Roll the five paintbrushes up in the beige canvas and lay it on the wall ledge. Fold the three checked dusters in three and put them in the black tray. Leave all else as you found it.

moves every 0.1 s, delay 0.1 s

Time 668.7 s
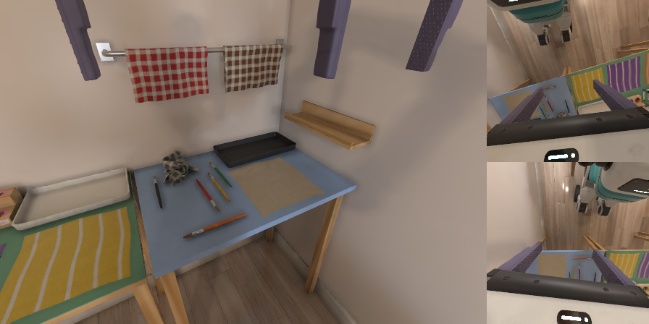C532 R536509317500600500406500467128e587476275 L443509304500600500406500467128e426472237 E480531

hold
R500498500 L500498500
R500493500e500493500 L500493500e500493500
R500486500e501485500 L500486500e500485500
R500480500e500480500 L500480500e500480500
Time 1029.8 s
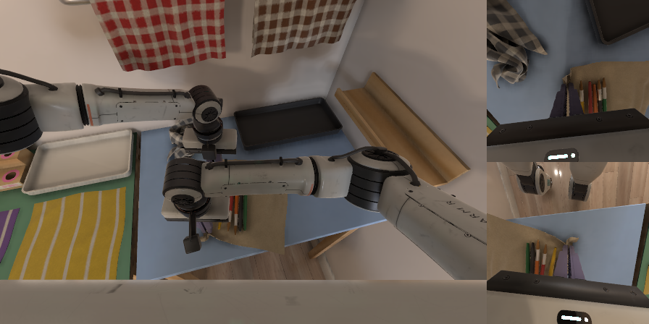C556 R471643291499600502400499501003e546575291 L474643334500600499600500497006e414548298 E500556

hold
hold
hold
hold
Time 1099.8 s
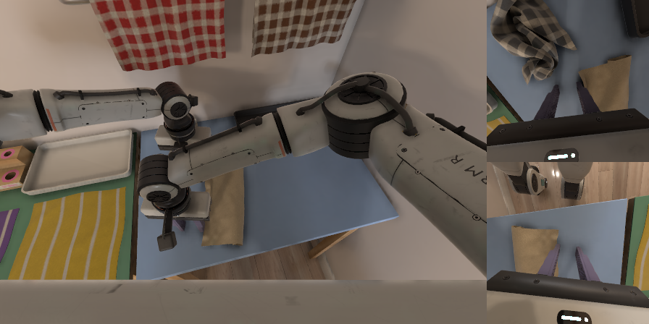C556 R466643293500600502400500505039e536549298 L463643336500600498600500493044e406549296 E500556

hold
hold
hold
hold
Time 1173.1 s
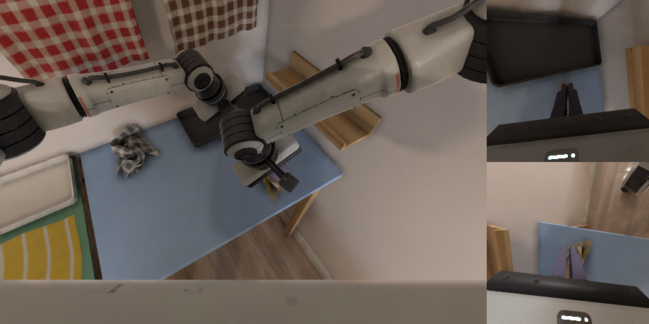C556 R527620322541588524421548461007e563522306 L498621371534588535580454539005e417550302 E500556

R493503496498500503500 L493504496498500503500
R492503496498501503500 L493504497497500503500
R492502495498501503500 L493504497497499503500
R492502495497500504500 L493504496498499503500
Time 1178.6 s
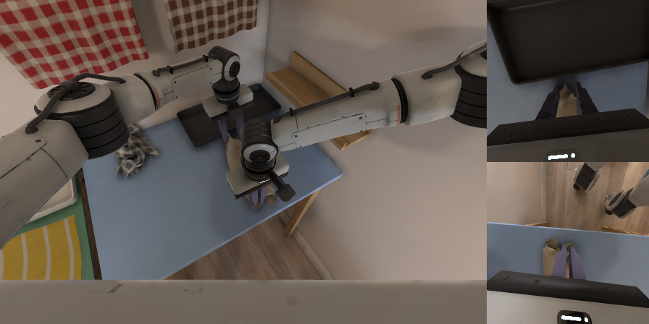C556 R509639312504600502410504457007e573538305 L491635369504600507588493547040e446551304 E500556

L495491491499502500500e485492503
L495492488498504502495
L494493484497505503500
R500501500 L492495482497505503500
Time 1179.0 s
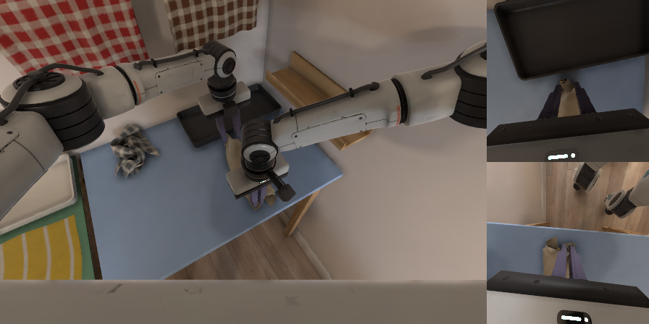C556 R509639312504600502410504457007e573538305 L489631365505600506590493543035e438549305 E500556

L493495484498504503500
L494496486498504503500
L496497490498503502500
L497498494498502501497
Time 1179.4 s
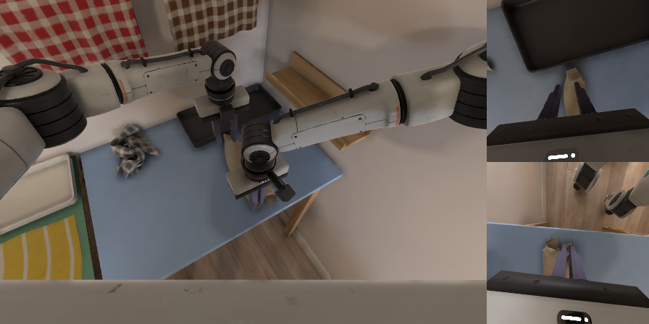C556 R509639312504600502410504457007e573538305 L487628358500600503593499537035e433547305 E500556

hold
L500500499
hold
hold
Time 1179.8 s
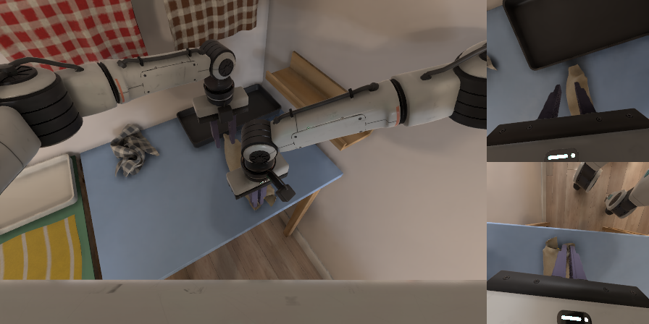C556 R509639312504600502410504457007e573538305 L486628356499600501594500535035e432547305 E500556

hold
hold
L500501499
L500502497
L500505495500501500500
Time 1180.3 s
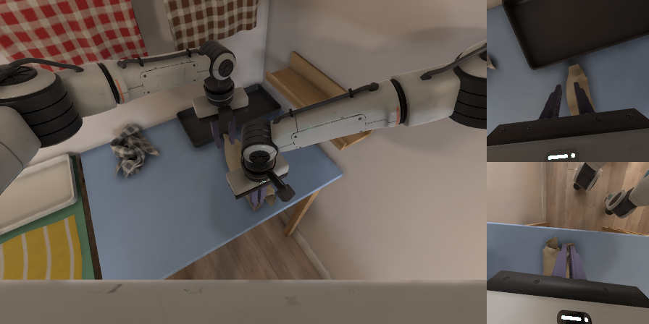C556 R509639312504600502410504457007e573538305 L486628356499600501593500536032e432547305 E500556

L499507493
L499508492499501500500
L499508491499501500503
L499508491499502500500
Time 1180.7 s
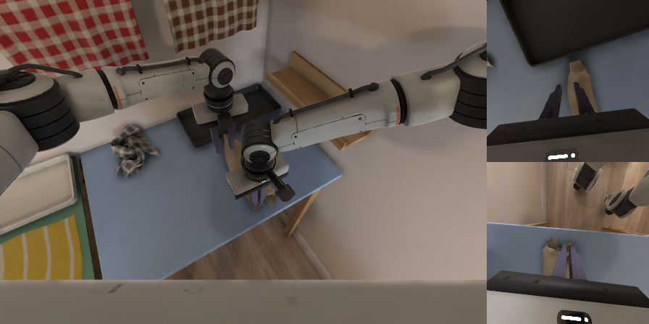C556 R509639312504600502410504457007e573538305 L485631353499600500594500534032e430548305 E500556

L499508492
L499506494
L499503497
hold
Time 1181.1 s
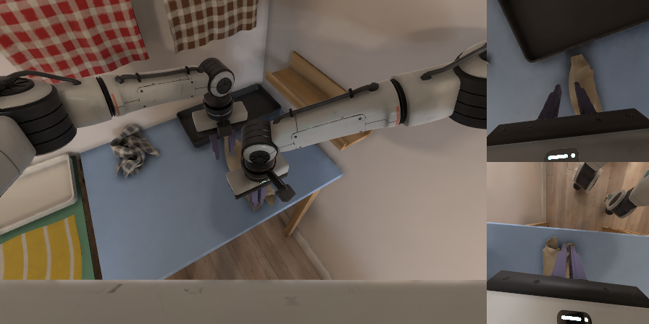C556 R509639312504600502410504457007e573538305 L485634350499600500595501533035e428550304 E500556

hold
L500501500
L500503500
L500504500
L500505500
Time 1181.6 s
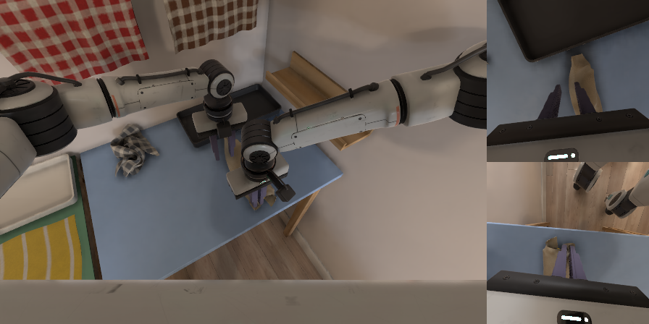C556 R509639312504600502410504457007e573538305 L485635350499600500595501533035e428550304 E500556

L500506500
L500506500
L500505500
L500505500
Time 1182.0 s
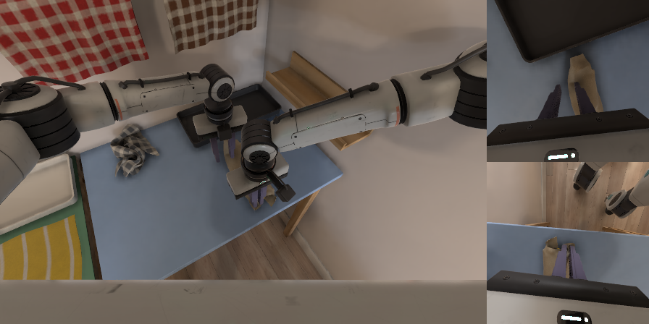C556 R509639312504600502410504457007e573538305 L485638350499600500595501533035e429552304 E500556

L500506500
L500506500
L500505500
L499503500
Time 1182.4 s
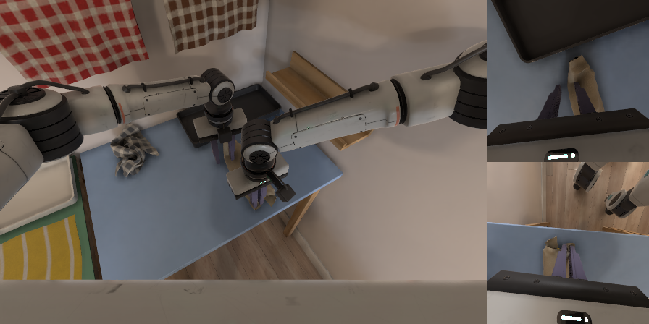C556 R509639312504600502410504457007e573538305 L485640350499600500595501533035e429553303 E500556

hold
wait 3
L500501500
hold
L500502500
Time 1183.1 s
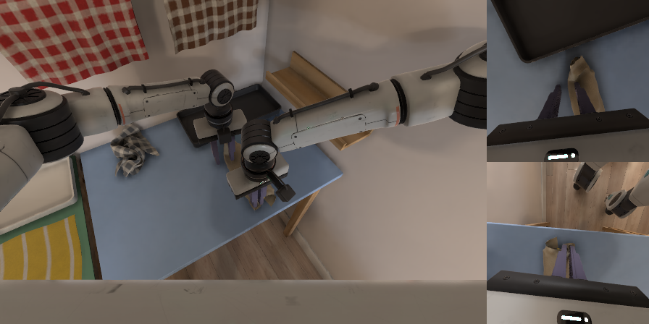C556 R509639312504600502410504457007e573538305 L485641350500600500595501533035e429553303 E500556

L500502500
L500502500500501500492
hold
L500501500500500500500
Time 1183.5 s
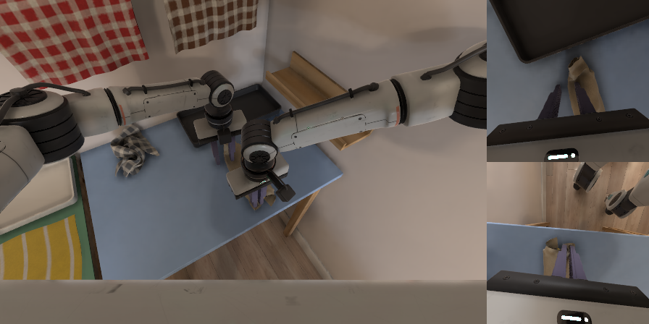C555 R509639312504600502410504457007e573538305 L485641350500600500595500532034e429554303 E500556

hold
L500501500500500500493
hold
L499502500
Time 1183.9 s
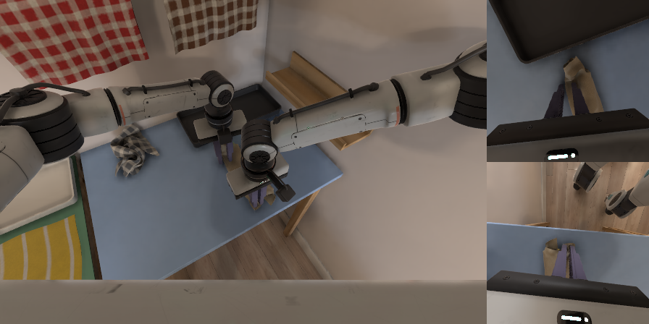C556 R509639312504600502410504457007e573538305 L485641350500600500595500532020e429554303 E500556

hold
L499502500500500500493
hold
hold
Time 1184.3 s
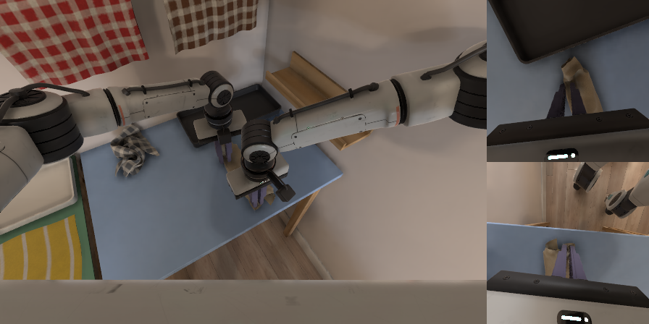C555 R509639312504600502410504457007e573538305 L485641350500600501595500532013e429554303 E500556

hold
L499502499499500501493
L499502499499500501493
hold
L500502500500500500495
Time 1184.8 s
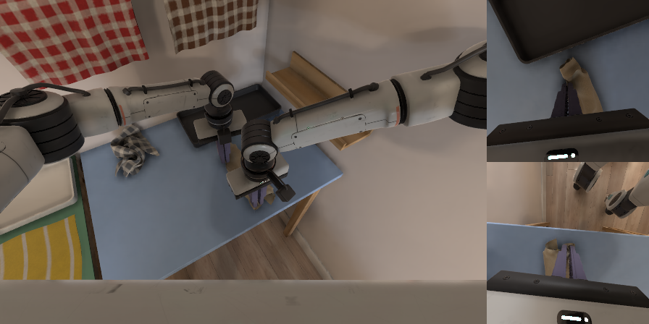C555 R509639312504600502410504457007e573538305 L485641350500600500595500532003e429554303 E500556

hold
hold
hold
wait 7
R500499500 L500501500500499500500
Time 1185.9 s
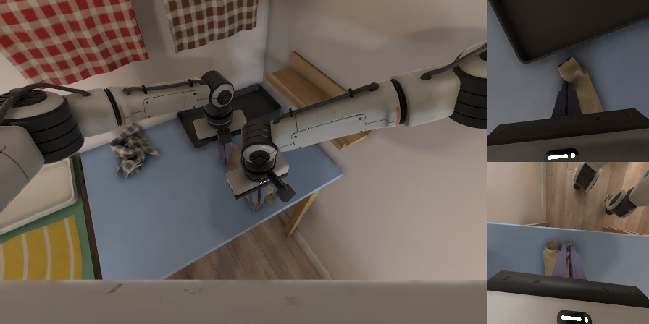C555 R509639312504600502410504457007e573538305 L485641350500600500595500532002e429554303 E500556

R500498501 L500500500
R501496501 L500497500501499499500
R501495501500500499500 L501494500501498498500
R501493501500499499500 L501491501501498498500
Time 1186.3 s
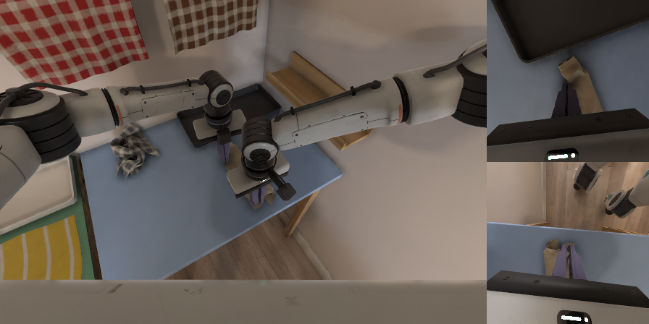C556 R509638313504600502410504457007e573537305 L485640350501600501594499533002e428554303 E500556

R501492501501499499500 L501489501502498498500
R502492501501499498500 L502489501502498498500
R502493501 L502489501502497498500
R502493501501500498500 L502490501502497497500
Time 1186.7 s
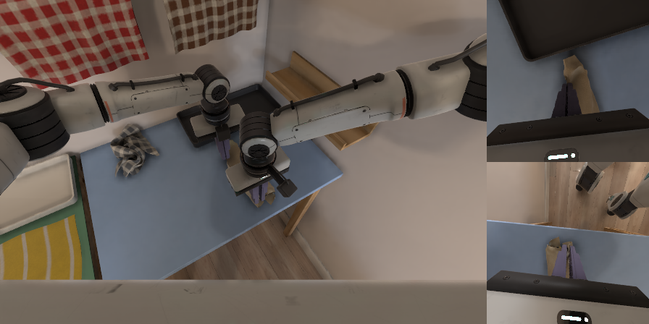C556 R509634313506600503411507455007e573535305 L485636350504600504593495537002e425552303 E500556

R503493501501500498500 L502491501502498497500
R504493502501499498500 L503491502501498498500
R505493503501499498500 L505491503501497498500
R505493503501499497500 L506491503502497497500
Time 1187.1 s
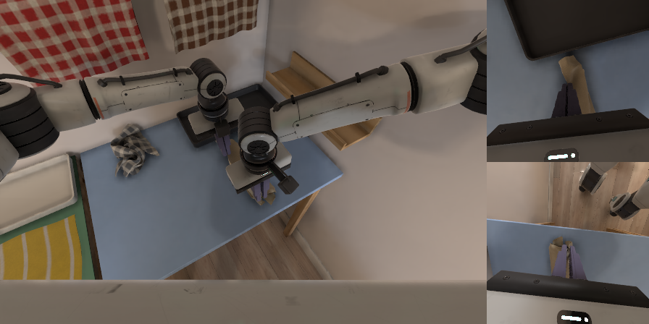C556 R511631314509600505411510455007e573533305 L487631351507599507591491540002e422550303 E500556

R506494503501499497500 L505490504502497497500
R506494503502499497500 L505490504502497497500
R506494503502499497500 L506491503502497498500
R506494503501499497500 L506492503502498498500
